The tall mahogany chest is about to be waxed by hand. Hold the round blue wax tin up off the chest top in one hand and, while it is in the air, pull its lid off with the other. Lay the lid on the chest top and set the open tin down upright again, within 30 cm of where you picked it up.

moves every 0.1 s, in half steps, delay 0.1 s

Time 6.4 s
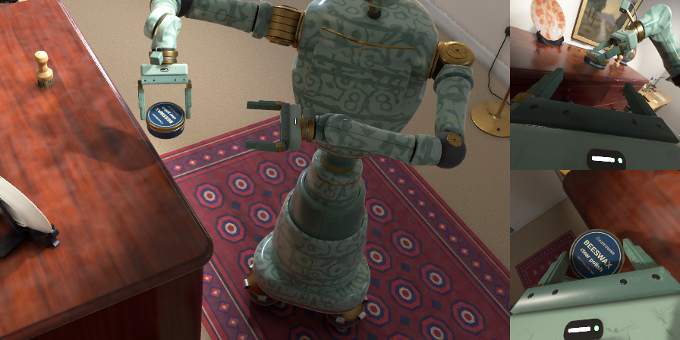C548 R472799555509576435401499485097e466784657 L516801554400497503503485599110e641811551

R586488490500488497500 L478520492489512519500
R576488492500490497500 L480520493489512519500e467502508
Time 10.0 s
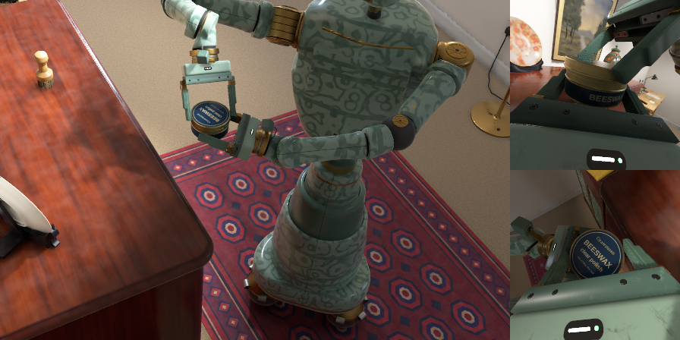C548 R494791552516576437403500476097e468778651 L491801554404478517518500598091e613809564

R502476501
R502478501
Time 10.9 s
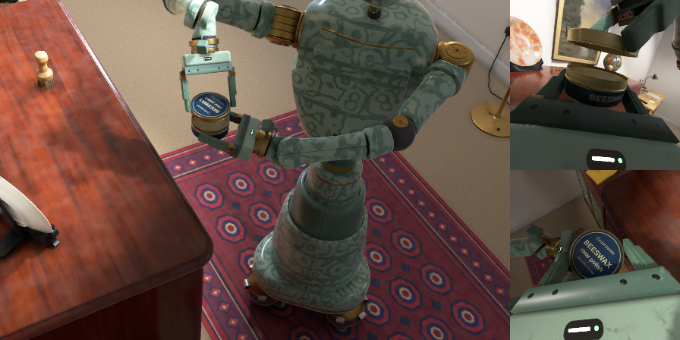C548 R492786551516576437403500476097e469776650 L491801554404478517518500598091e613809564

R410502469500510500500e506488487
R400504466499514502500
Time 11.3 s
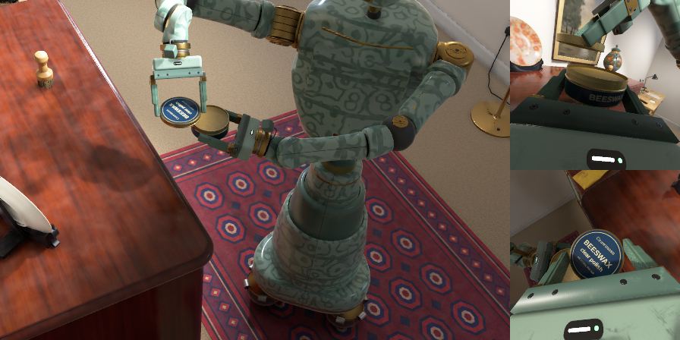C548 R471787544511576436401500484097e470775646 L491801554404478517518500598091e613809564

R408544468499518502500
R414560470499516502500
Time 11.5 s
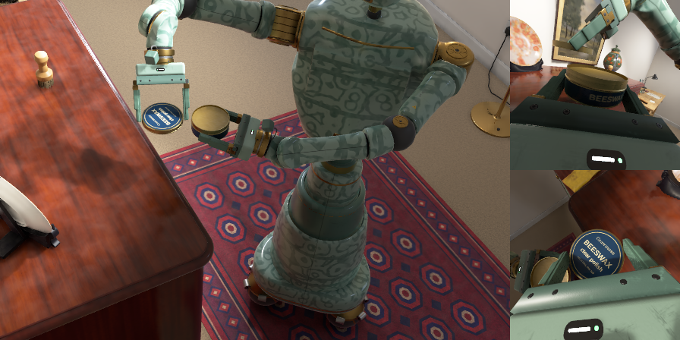C548 R461791541507576435400500490097e470776643 L491801554404478517518500598091e613809564

R423574473499516502500
R430578476499518502500
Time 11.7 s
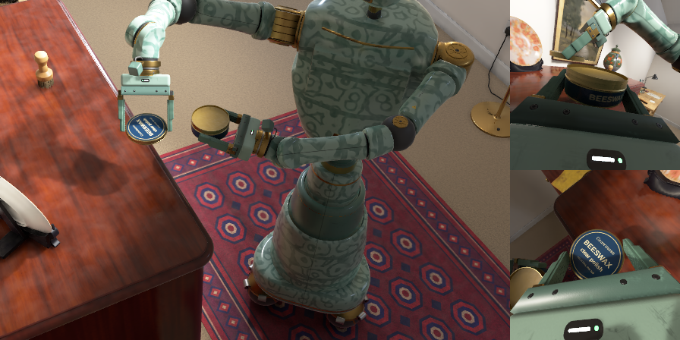C548 R453799538503576435400500495097e470779640 L491801554404478517518500598091e613809564

R439578479499516502500
R449576482500514500500
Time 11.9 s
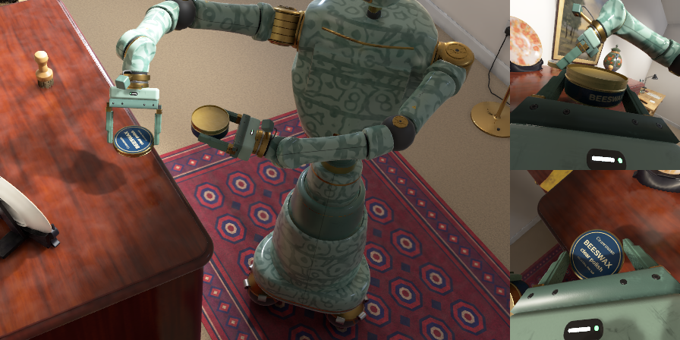C548 R446807536499576435400500502097e469782638 L491801554404478517518500598091e613809564

R461572487500510500500
R473564492500506500500
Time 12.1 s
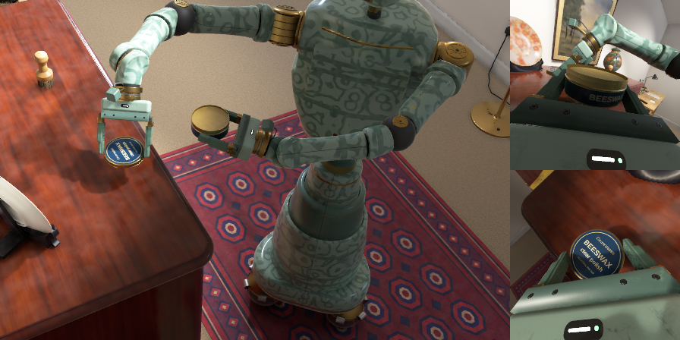C548 R441814534497576435400500505097e469785636 L491801554404478517518500598091e613809564

R484556497
R494546498
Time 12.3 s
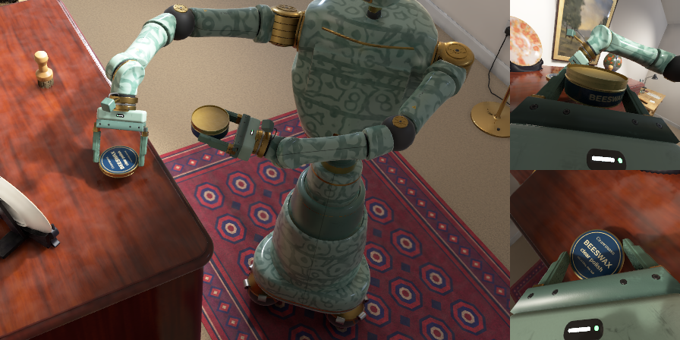C548 R439820533496576435400500506097e469788635 L491801554404478517518500598091e613809564

R497534500
R502522501
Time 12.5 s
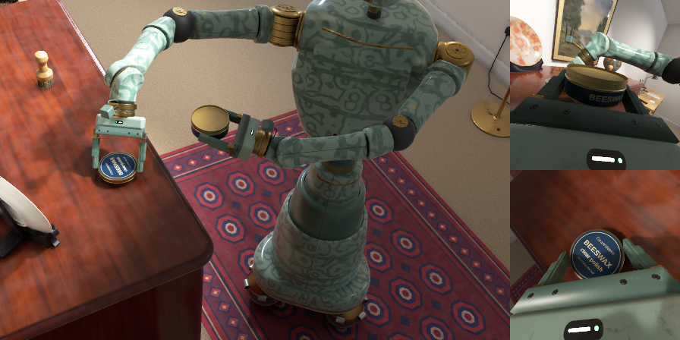C548 R439824533496576435400500507097e469789635 L491801554404478517518500598091e613809564

R503514503
R502510501500500500512
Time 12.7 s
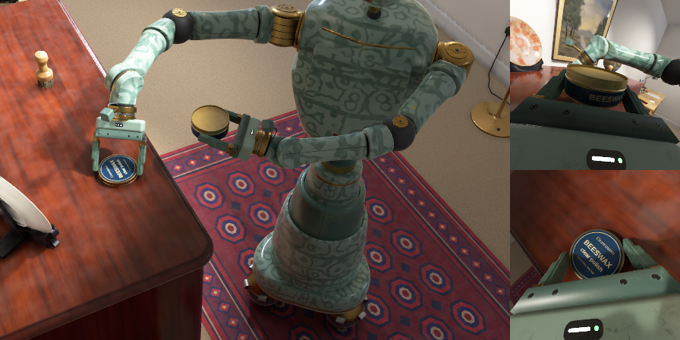C548 R439826533496576435400500507097e469790636 L491801554404478517518500598091e613809564

hold
R506506500500500500500
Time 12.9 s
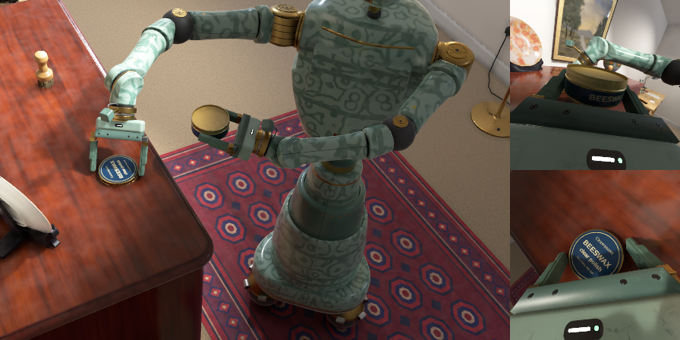C548 R438826533496576435400500507109e469790636 L491801555404478518518500598091e613809564

hold
hold
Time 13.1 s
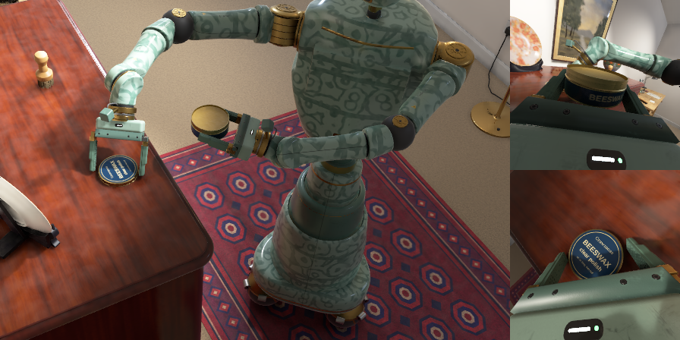C548 R438826534495575434400500507109e468790636 L491801555404478518518500598091e613809564

hold
hold
R506468500500498500500
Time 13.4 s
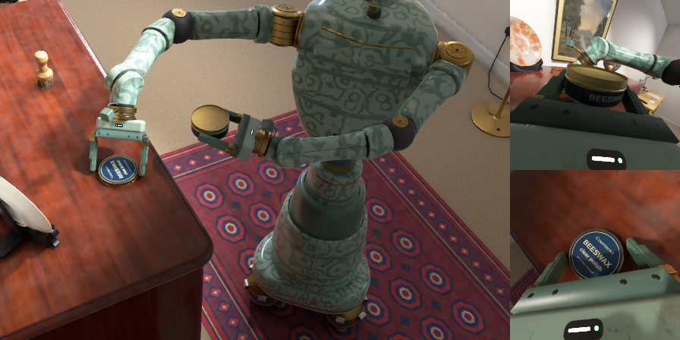C548 R439826534495575435400500507109e468790636 L491801555404478518518500598091e613809564

R511430502500496500500
R526406510502492501500
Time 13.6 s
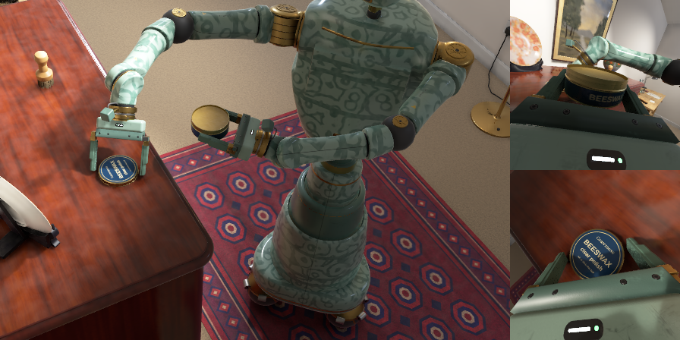C548 R439821533496575434400500506109e469788636 L491801554404478517518500598091e613809564

R540402519502488501500e509450511
R551406523500486500500
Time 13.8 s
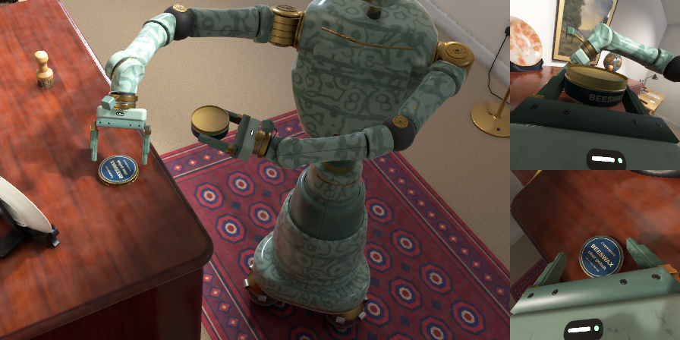C548 R442811534498576435400500503109e470783637 L491801554404478517518500598091e613809564

R560412526500486500500
R569422528500484500500
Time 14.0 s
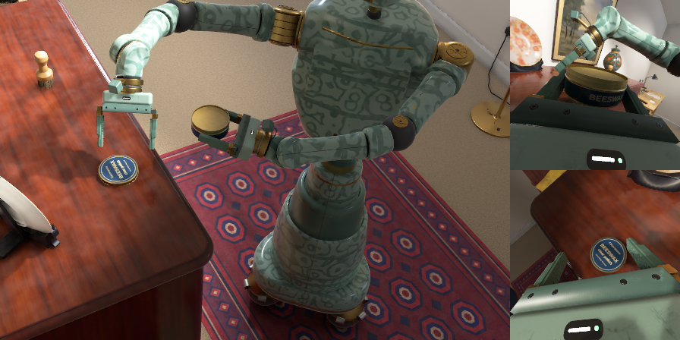C548 R448801537502576435400500498109e470779639 L491801555404478518518500598091e613809564

R577430533500484500500
R589448538500486500500
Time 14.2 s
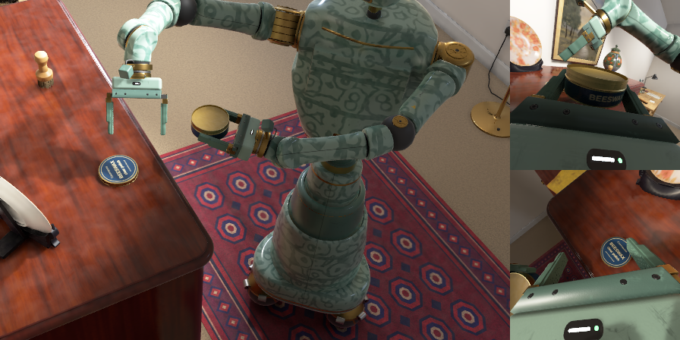C548 R455793540505575435400500492109e470776642 L491801554404478518518500598091e613809564

R598466540500486500500
R601486543501484498500
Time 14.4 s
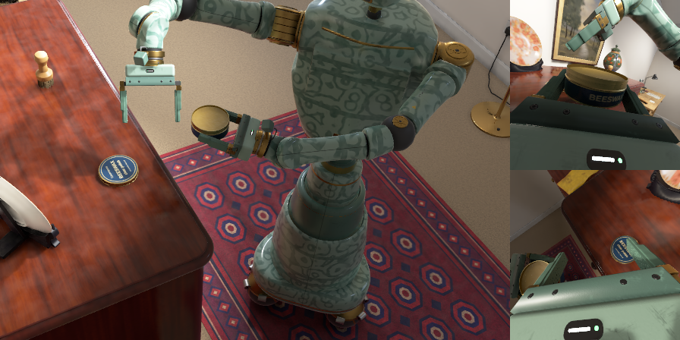C548 R465787544508575435401499487109e469776646 L491801554404478518518500598091e613809564

R602498541501484498500
R599508539500486500500
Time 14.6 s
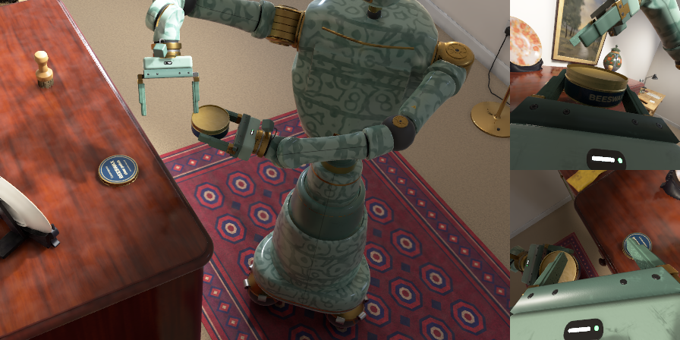C548 R476786548512576436402500481109e469777649 L491801554404478518518500598091e613809564

R592516535500490500500
R572532521501494498500
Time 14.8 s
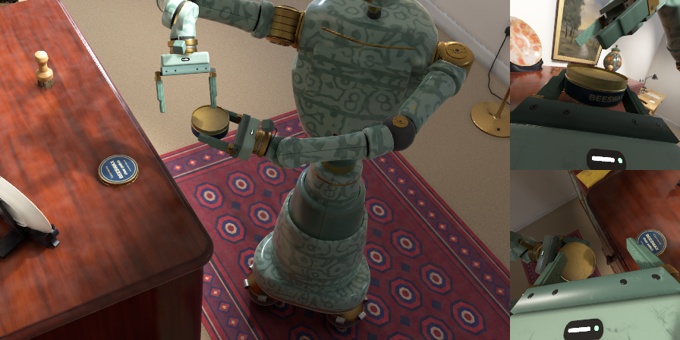C548 R486787552514575436403499477109e468778652 L491801554404478518518500598091e613809564

R547548507e498506506
R525550495501498498500
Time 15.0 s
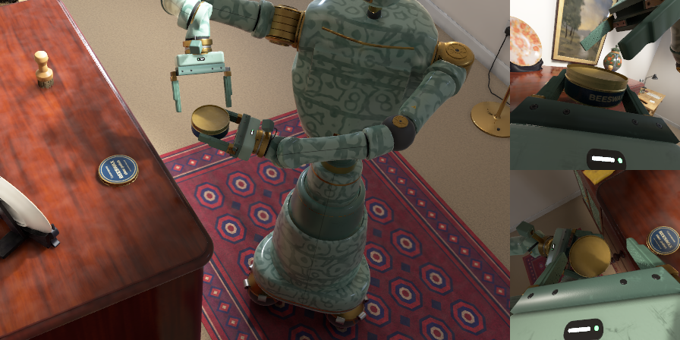C548 R493790553515576436403499476109e468779652 L491801555404478518518500598091e613809564

R511540494
R503524497
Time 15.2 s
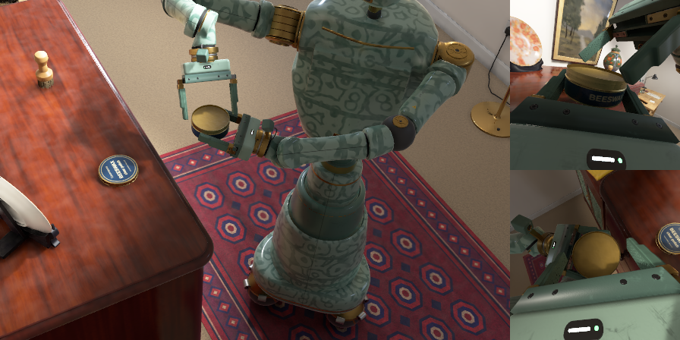C548 R494795553516576437403500475109e467780652 L491801554404478517518500598091e613809564

hold
hold
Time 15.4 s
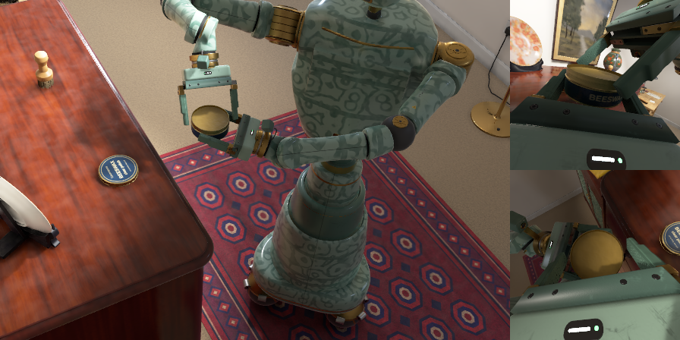C548 R494797552516576437403500475109e467780652 L491801554404478517518500598091e613809564

R503502500500500500460
R503502500500500500460
